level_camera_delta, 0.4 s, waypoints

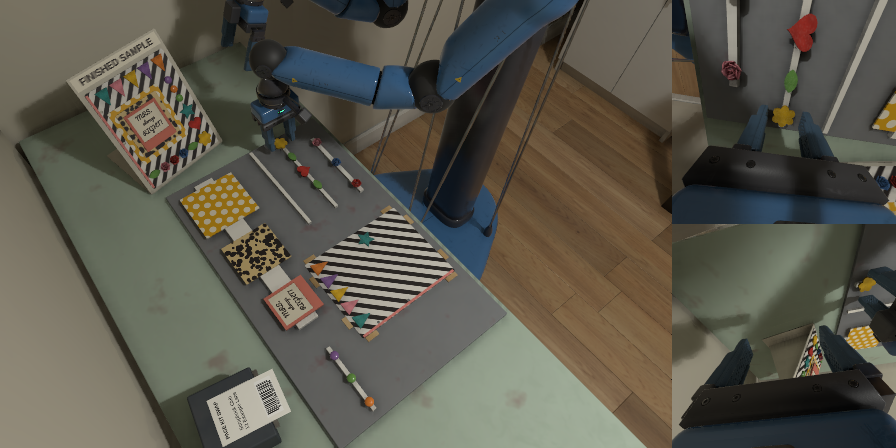R -225 738 934, -30 93 -22, 59 0 -81, 94. L -132 855 777, 0 100 0, -80 0 -60, 44. Base. Camera 1692, 0 84 54, 100 0 0

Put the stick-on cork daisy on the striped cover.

R500500500500500500500 L500508500500500500500 B500500500
